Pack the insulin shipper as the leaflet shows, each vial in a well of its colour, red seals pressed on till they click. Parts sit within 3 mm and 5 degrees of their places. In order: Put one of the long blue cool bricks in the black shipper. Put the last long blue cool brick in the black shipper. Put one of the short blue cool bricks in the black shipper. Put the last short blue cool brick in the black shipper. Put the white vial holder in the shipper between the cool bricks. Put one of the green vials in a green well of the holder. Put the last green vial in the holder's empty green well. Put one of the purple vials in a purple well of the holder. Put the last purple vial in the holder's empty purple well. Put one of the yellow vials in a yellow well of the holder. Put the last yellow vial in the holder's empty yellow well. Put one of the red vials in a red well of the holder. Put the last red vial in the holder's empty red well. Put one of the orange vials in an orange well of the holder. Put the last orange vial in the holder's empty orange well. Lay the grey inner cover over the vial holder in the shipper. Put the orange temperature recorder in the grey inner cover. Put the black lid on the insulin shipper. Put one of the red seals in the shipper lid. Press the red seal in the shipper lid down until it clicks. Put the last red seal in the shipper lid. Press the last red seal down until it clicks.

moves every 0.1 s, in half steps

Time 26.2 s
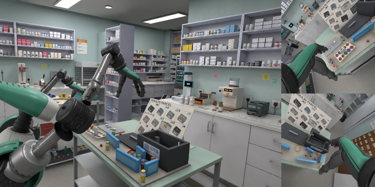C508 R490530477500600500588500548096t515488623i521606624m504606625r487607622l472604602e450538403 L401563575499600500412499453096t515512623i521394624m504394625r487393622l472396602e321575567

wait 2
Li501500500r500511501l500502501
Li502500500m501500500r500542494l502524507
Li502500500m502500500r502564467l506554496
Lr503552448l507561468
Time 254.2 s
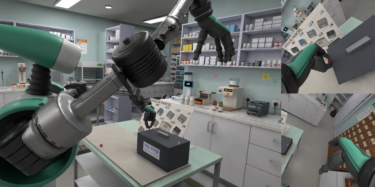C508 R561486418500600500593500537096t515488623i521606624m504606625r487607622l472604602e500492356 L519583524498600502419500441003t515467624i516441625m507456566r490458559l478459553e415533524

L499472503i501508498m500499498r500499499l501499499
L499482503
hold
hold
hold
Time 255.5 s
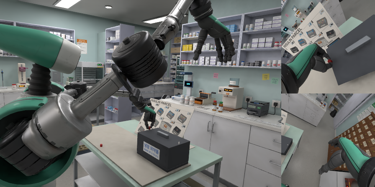C508 R561486418500600500593500537096t515488623i521606624m504606625r487607622l472604602e500492356 L519586524499600502420500441003t515467624i516441626m507455564r490458558l479459553e415534524

L500508500
hold
hold
hold
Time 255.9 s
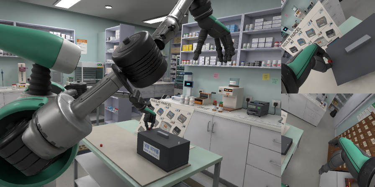C508 R561486418500600500593500537096t515488623i521606624m504606625r487607622l472604602e500492356 L519587524499600502419500441003t515467624i516441626m507455564r490458558l479459553e415534524

Lt500496499i500504499
Lt500501500i500501500
Li500499500
Lt500502500i500499500
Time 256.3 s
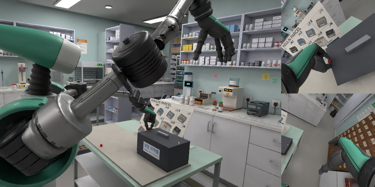C508 R561486418500600500593500537096t515488623i521606624m504606625r487607622l472604602e500492356 L520587524499600502419500441005t515468624i516440626m507455564r490458558l479459553e415534524

Lt500502500i500498500
Lt500503500i499497500
Lt500503500i499496500m500500501
Lt500501500i499496500m500501505r500500502l500501502
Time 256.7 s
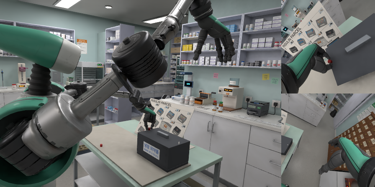C508 R561486418500600500593500537096t515488623i521606624m504606625r487607622l472604602e500492356 L520587524499600502419500441009t515471624i515438626m507455564r490458558l479459553e415534524

Lm500500504l501503503
Li500499499m500501506r500503504l501502504
Lm499501505r500502504l500501503
Lr500500502
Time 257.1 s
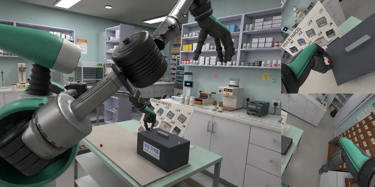C508 R561486418500600500593500537096t515488623i521606624m504606625r487607622l472604602e500492356 L520587524499600502419500441010t515471624i515435625m507457571r490460562l479461556e415534524

Lr500500502l500500502
Lm500500502r500500502
Ll500500502
Lr500500502
hold
L497492499499500496500
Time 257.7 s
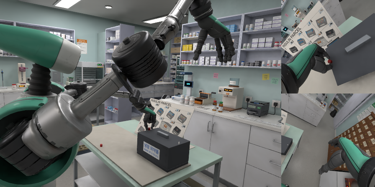C508 R561486418500600500593500537096t515488623i521606624m504606625r487607622l472604602e500492356 L519587524499600501419500441010t515471624i515435625m506457574r490460566l478461559e415534524

L494482500496500491500
L486478497494500485500
L473484487495500481500
L473492485496500484500
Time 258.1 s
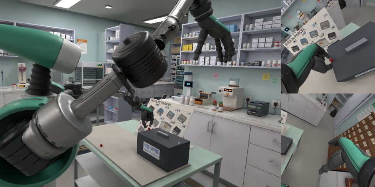C508 R561486418500600500593500537096t515488623i521606624m504606625r487607622l472604602e500492356 L516583522511599498420508441010t515471624i515435625m506457574r490460566l479461559e408535525

hold
L497498499499500498500
L502500499
hold
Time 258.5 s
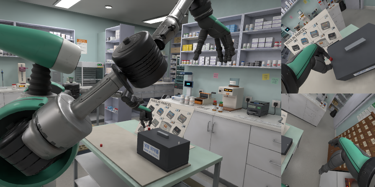C508 R561486418500600500593500537096t515488623i521606624m504606625r487607622l472604602e500492356 L515583521513599498420509441010t515471624i515435625m506457574r490460566l479461559e405536525

L499510498
L497526499
L498540501
L498558501
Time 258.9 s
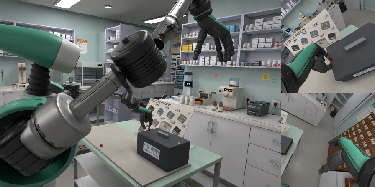C508 R560485417500600500593500537096t515488623i521606624m504606625r487607622l472604602e500492356 L516585521516599499420512441009t515471624i515436624m506457574r490460566l479461559e405536525

L496564500i500500501
L496564500i500499502
L507506508499500503500t501502500i500497502
hold
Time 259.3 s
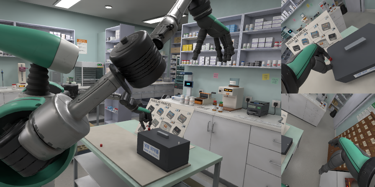C508 R560486417500600500593500537096t515488623i521606624m504606625r487607622l472604602e500492355 L516585522518598501421515441011t515472624i515434626m506457574r490460566l479461559e404537525

Lt500502500i499496502
Li500499500
L496494495i500501500
Lt500495500i500506499
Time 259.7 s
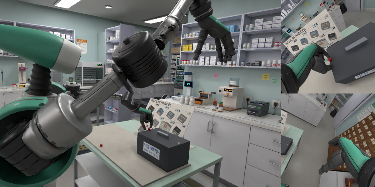C508 R561486418500600500593500537096t515488623i521606624m504606625r487607622l472604602e500492356 L517586522517599500420513441014t515473624i515431626m506457574r490460566l479461559e404537525

Li500504499
Lt500495500
Lt500496500
Lt500496500
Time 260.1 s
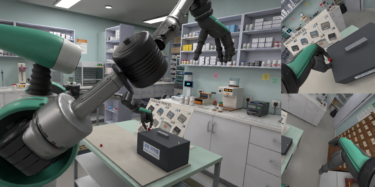C508 R561486418500600500593500537096t515488623i521606624m504606625r487607622l472604602e500492356 L517586522517599500420513441007t515467624i515433626m506457574r490460566l479461559e404537525

Lt500496500
Lt500496500
Lt500496500i500502500
Lt500496500
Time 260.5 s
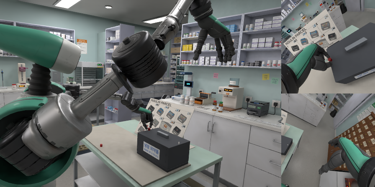C508 R561486418500600500593500537096t515488623i521606624m504606625r487607622l472604602e500492356 L517586522517599500420513441002t515462624i515432626m506457574r490460566l479461559e404537525

Lt500496500
Lt500496500
Lt500499499i501504499
Lt500496498i501509498m500500498r500500498l500500499
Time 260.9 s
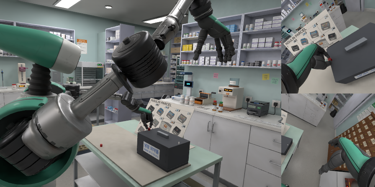C508 R561486418500600500593500537096t515488623i521606624m504606625r487607622l472604602e500492356 L517586522517599500420513441000t516459624i515433626m506457574r490460566l479461559e404537525

Lm500500497r500500497l501500497
Lt500497499m500500497
Lm500500497r500500497
Lm500500497r500500497l500500498
Lm500500497
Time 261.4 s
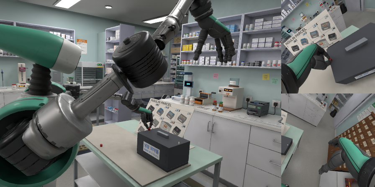C508 R561486418500600500593500537096t515488623i521606624m504606625r487607622l472604602e500492356 L517585522517599500421513441000t516455623i515434626m506457570r491460562l479461556e405537525

Lm500500497r499499498l500499498
hold
Lm500499498l500499499
Lr500499499
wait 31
L497496499
